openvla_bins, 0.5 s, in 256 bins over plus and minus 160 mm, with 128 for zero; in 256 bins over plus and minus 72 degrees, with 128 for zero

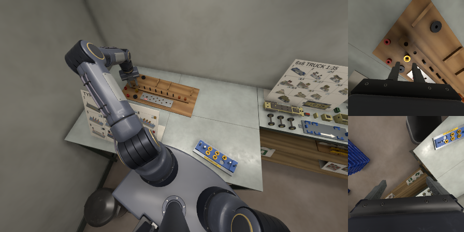R 558 210 361, 1 47 88, -62 -69 37, 110. L -276 -216 923, 0 48 87, 94 -30 16, 33. Base. Head 35 61. Camera 1576, 0 -48 -88

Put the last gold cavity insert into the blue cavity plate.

128 128 128 128 128 128 255 129 129 128 128 128 128 75 128 128 128 128 128
